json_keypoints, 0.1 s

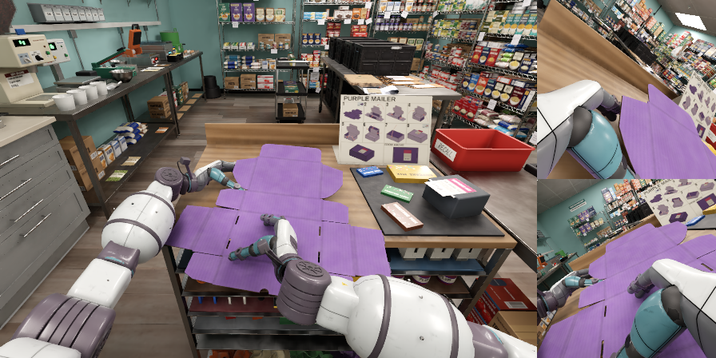R 734 43 27, 51 71 -49, 84 -54 9, 119, tips 22 -12 152, 30 130 153, 10 132 154. L 1008 86 35, -2 -95 -31, -100 2 0, 119, tips 18 12 152, 30 -130 154, 5 -130 155. Base. Head 0 31. Camera 225 0 514, 85 0 -52, 0 -100 0
{"right": {"points": [672.5, -41.9, 84.9, 675.5, 80.6, 20.1, 791.9, 5.9, 33.2], "thumb": [21.9, -11.8, 152.4], "index": [29.9, 130.0, 153.4], "middle": [9.9, 131.6, 154.2]}, "left": {"points": [1010.3, 200.4, 72.8, 939.0, 87.6, 35.3, 1078.0, 85.4, 35.2], "thumb": [18.2, 12.0, 152.1], "index": [29.9, -129.7, 153.6], "middle": [5.3, -129.9, 154.8]}, "base": [0.0, 0.0, 0.000], "head": [0.000, 0.548]}

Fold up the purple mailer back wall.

{"right": {"points": [682.0, -47.4, 78.0, 676.8, 81.2, 26.5, 794.2, 7.3, 17.5], "thumb": [22.0, -13.7, 151.6], "index": [30.0, 129.5, 153.6], "middle": [5.9, 129.6, 154.2]}, "left": {"points": [1011.4, 201.0, 72.9, 939.8, 88.2, 35.9, 1078.7, 85.9, 35.0], "thumb": [23.2, 15.0, 152.1], "index": [29.9, -129.5, 154.0], "middle": [5.3, -130.1, 154.8]}, "base": [0.2, -0.1, 0.000]}
